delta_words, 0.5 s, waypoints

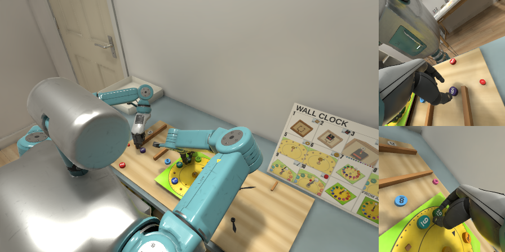R -36 747 715, 0 100 0, 44 0 90, 11, tips 15 29 124, 15 64 125, 7 44 63. L -246 734 810, -1 100 0, 17 0 99, 20, tips 15 -22 124, 15 -72 125, 6 -43 74. Base. Camera 801, -3 62 78, 100 4 0

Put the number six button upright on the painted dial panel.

R down 1 tipaway 0 close 11t502514496i502487496m500500500 L down 38 near 1 open 1t500501500i500500500m500500500 B500500500
